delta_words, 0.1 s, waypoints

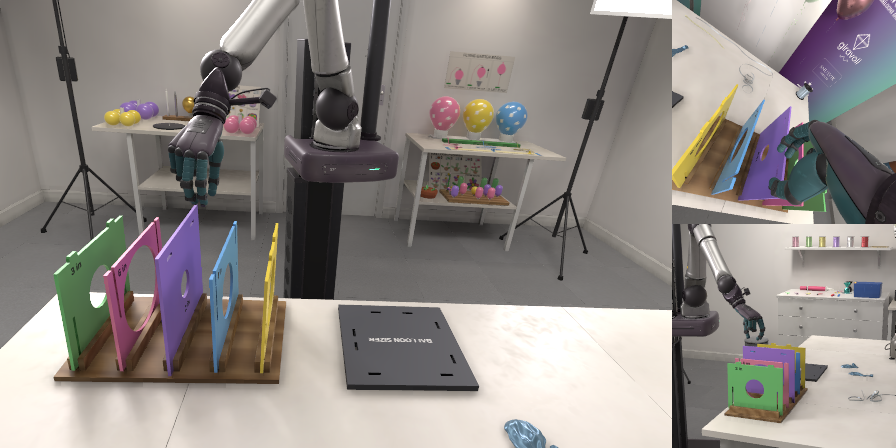R -219 256 690, -2 100 -2, -15 -2 -99, 38, tips 15 20 124, 24 73 126, 6 72 125, -10 40 66, -22 39 60. Base. Camera 1283, 3 40 92, 100 -8 0

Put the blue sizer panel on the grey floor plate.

R right 9 down 1 near 11 tipnear 1 cw 12 tipleft 1 close 2t500500499i500498500m500499500r500500500l500500500 B500500500
